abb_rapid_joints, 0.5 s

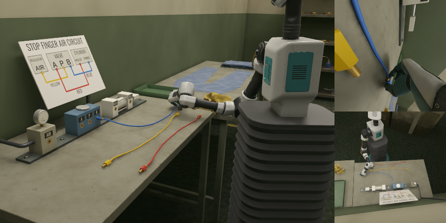R joints 9 21 96 -34 -83 9, 411 -509 12, -34 -68 -65, 90 -45 -1, 5, tips 15 32 124, 15 61 126, 7 44 72, -10 40 64, -21 39 58. Torso joints 333. Base. Camera 509 1259 557, -2 -95 -31, -100 1 3
MoveAbsJ [9.0,21.4,95.6,-34.0,-82.7,8.6], vmax, fine, tool0;
g_MoveTo 4.6;
Set_thumb [15.3,32.5,123.8];
Set_index [15.4,60.5,125.7];
Set_middle [6.7,43.7,72.2];
Set_ring [-9.7,39.9,64.4];
Set_little [-21.2,39.5,57.7];
Set_torso [332.5];
Set_base [0.0,0.0,0.0];

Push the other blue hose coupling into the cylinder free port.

MoveAbsJ [10.7,23.0,101.9,-30.3,-87.4,2.0], vmax, fine, tool0;
g_MoveTo 0.0;
Set_thumb [16.7,48.8,118.6];
Set_index [18.9,42.3,118.7];
Set_middle [6.7,43.8,66.5];
Set_ring [-9.7,39.8,58.8];
Set_little [-20.5,40.4,53.6];
